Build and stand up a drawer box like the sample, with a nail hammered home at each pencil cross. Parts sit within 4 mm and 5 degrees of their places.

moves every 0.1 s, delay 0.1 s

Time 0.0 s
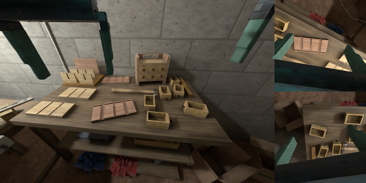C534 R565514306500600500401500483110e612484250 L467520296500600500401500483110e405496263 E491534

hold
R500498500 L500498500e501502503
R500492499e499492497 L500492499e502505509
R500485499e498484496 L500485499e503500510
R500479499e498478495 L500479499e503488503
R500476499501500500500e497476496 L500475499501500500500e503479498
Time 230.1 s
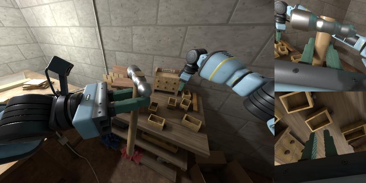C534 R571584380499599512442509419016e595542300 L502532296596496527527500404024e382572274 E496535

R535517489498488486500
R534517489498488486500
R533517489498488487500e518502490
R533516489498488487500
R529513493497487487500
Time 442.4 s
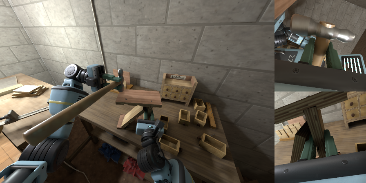C534 R512588340507501600599512493018e563628248 L480546331594505466508401508024e421586287 E496535

hold
hold
L500500500
L500500501
L500500501
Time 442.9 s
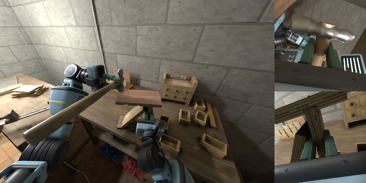C534 R512588340507501600599512493018e563628248 L480546331594504466507401508024e421586287 E496535

hold
hold
L497499502500497500500
L494498505500492499500
L489498508501488499500
L487498510501485499500
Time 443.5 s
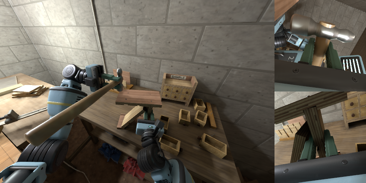C534 R512588340507501600599512493018e563628248 L478546333597504476506400508024e419589285 E496535

L486497511501483499500
L485497511501482499500
L484497512501482499500
L483497512501482499500
L483497512501482499500
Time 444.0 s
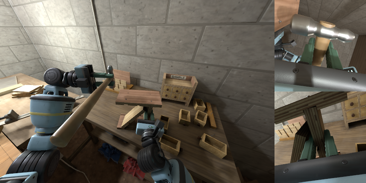C534 R512588340507501600599512493018e563628248 L470545339600503506503400507024e411595278 E496535

L483496511501482499500
L483496511501482499500
L483497512501482499500
L482497512501481499500
L482497511502482499500
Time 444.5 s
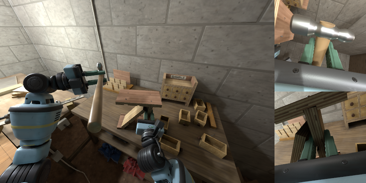C534 R512588340507501600599512493018e563628248 L460543346590502543500400505024e406600272 E496535

L482497511502482499500
L481497511501482499500
L481497511501482499500
L481496510501482499500
L481497510501482500500
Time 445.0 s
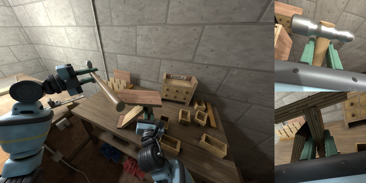C534 R512588340507501600599512493018e563628248 L451542351573499569498400502024e404604267 E496535

L482498510501481500500e506506496
L484502511499482501500e510506498
L486505511497482501500e511504501
L488508511496483502500e511503503
L490510511495483504500
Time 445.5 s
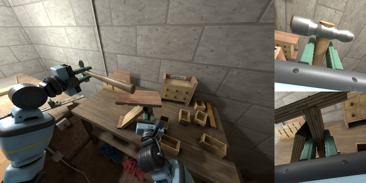C534 R512589340507501600599512493018e563628248 L441543357544502590499400503024e408606267 E496535

L492511511494483504500
L492511511493483504500
L491511510493484504500
L491510509494485503500
L495506505497490502500
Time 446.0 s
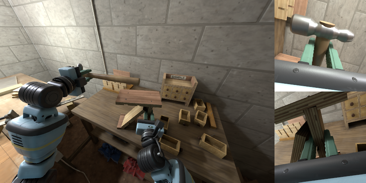C534 R512588340507501600599512493018e563628248 L436549362514515598504401515024e414605270 E496535

L499502502e507501501
hold
hold
L496504503497493501500
L492509507495486503500
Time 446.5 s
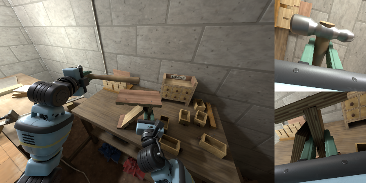C534 R512589340507501600599512493018e563628248 L435551364507518598504402517024e417606271 E496535

L492511509494483504500
L491512509493483504500
L491513508493483503500
L492516507492484503500
L493523506489487503500
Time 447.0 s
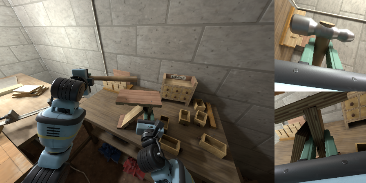C534 R512589340507501600599512493018e563628248 L430558368474529592503405531024e424602276 E496535

L494530504486489503500
L495536503484492502500
L496538502483493501500
L496540501483494501500
L497540500483494501500
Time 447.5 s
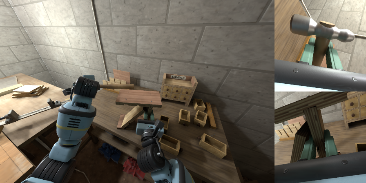C534 R512589340507501600599512493018e563628248 L427576370457551575500417556024e427601278 E496535

L496541500482494501500
L497540501482494500500
L497538501483494499500
L498536500484494497500
L499534499485495493500
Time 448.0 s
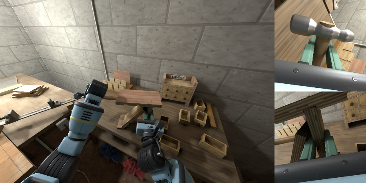C534 R512589340507501600599512493018e563628248 L424600370450573546490442581024e432597281 E496535

L501529499486496489500
L502525498487496487500
L502523498488496487500
L503523499489497486500
L503522499489497486500
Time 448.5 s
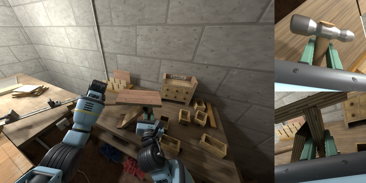C534 R512589340507501600599512493018e563628248 L425614369464590525475465590024e434591285 E496535

L502522499488498487500
L502520499489499488500
L502516498491499489500
L501513499492499491500
L501509499494499493500
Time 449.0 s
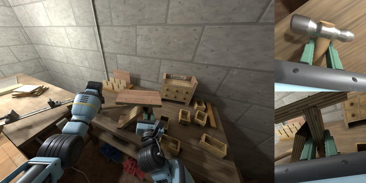C534 R512589340507501600599512493018e563628248 L426626369486599505466490594024e433581290 E496535

L501506499496499495500
hold
L500500500
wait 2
L500501500
L500503500
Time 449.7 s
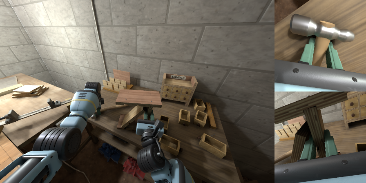C534 R512589340507501600599512493018e563628248 L426628368491600500465497594024e433578292 E496535

L500504500
L500499500
hold
hold
hold
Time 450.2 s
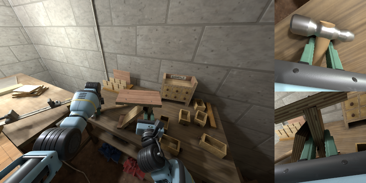C534 R512589340507501600599512493018e563628248 L426628368491600500465497594024e433578292 E496535

hold
hold
L500499501500500500509
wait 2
L500500500
L500499500
L500500500
